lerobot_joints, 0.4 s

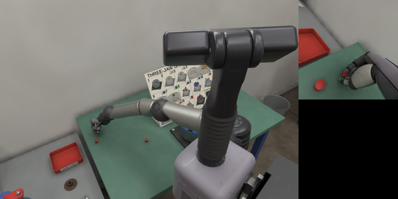R joints 81 0 52 30 -69 -25 36, 694 16 864, 0 25 -97, 100 3 0, 2, tips 13 28 104, 13 50 105, 5 37 60, -8 34 53. Torso joints 834. Base. Camera -88 305 1721, 58 -50 -64, -69 -72 -5
{"j1.pos": 81.1, "j2.pos": 0.2, "j3.pos": 52.4, "j4.pos": 29.8, "j5.pos": -68.9, "j6.pos": -25.0, "j7.pos": 35.5, "grip.pos": 3, "thumb_x.pos": 12.7, "thumb_y.pos": 28.5, "thumb_z.pos": 104.1, "index_x.pos": 13.2, "index_y.pos": 49.9, "index_z.pos": 105.3, "middle_x.pos": 5.1, "middle_y.pos": 37.1, "middle_z.pos": 59.8, "ring_x.pos": -8.3, "ring_y.pos": 33.8, "ring_z.pos": 52.9, "t1.pos": 833.8, "forward.pos": 0.0, "left.pos": 0.0, "turn_left.pos": 0.0}

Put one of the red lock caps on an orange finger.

{"j1.pos": 83.9, "j2.pos": 1.5, "j3.pos": 50.7, "j4.pos": 33.9, "j5.pos": -69.7, "j6.pos": -24.8, "j7.pos": 38.8, "grip.pos": 0, "thumb_x.pos": 13.6, "thumb_y.pos": 33.8, "thumb_z.pos": 102.9, "index_x.pos": 14.3, "index_y.pos": 44.9, "index_z.pos": 104.1, "middle_x.pos": 5.2, "middle_y.pos": 37.1, "middle_z.pos": 55.2, "ring_x.pos": -8.3, "ring_y.pos": 33.8, "ring_z.pos": 50.9, "t1.pos": 833.8, "forward.pos": 0.0, "left.pos": 0.0, "turn_left.pos": 0.0}
